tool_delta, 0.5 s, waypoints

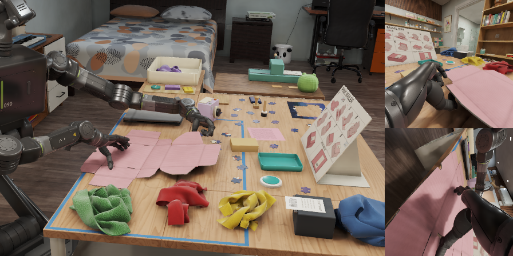R -253 784 1619, 60 80 -5, 15 -5 99, 96, tips 13 -37 105, 21 130 107, 4 130 108, -13 131 105, -31 125 84. L 68 734 1751, -6 61 -79, -81 44 39, 27, tips 17 -18 107, 16 -76 108, 6 -43 74, -10 -41 66, -21 -39 60. Base. Camera 1523, 2 37 93, 100 -4 0

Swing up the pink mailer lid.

R513498515500502499500t512512508i512491505m500500500r500499500l500500500 L564494479503498505501t500500500i500500500m500500500l500500500 B500500500
